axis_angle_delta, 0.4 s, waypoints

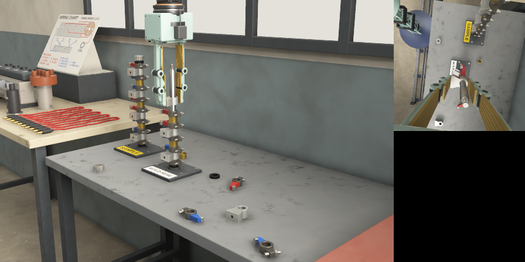R 606 -405 961, -1 0 -100, 100 -1 -1, 52. Camera -299 -1497 1227, 66 71 -26, 73 -68 -1

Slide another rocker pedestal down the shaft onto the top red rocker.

position: 0.0 0.0 -2.0; rotation: -0.60 -0.80 0.03 0.4; gripper: 4.2
